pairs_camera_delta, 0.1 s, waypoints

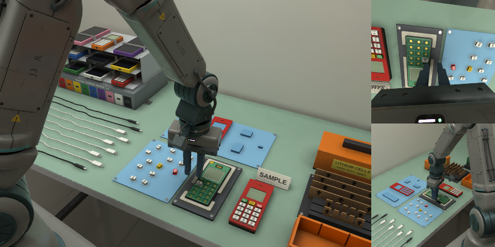R 19 110 792, -1 82 57, -96 -17 24, 17. Base. Camera 588, 0 -82 -57

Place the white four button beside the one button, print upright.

position x=-34 y=-29 z=+40 rotation rx=+0.1 ry=-23.9 rz=-16.5 | base forward=+0 left=+0 turn_left=+0.0
